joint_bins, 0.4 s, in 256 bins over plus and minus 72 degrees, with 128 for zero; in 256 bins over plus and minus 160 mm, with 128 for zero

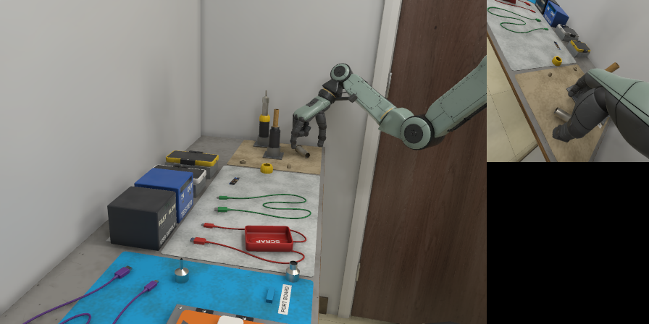R joints 33 33 84 36 -101 -60, 644 -224 52, 0 0 -100, 78 63 0, 57, tips 20 4 149, 20 107 150, 7 52 89, -13 49 80. Torso joints 571. Camera 408 1090 461, 32 -88 -35, -94 -35 4

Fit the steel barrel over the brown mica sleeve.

128 127 125 128 131 126 76 128 138 128 128 117 128 128 128 128 128 128 128 128
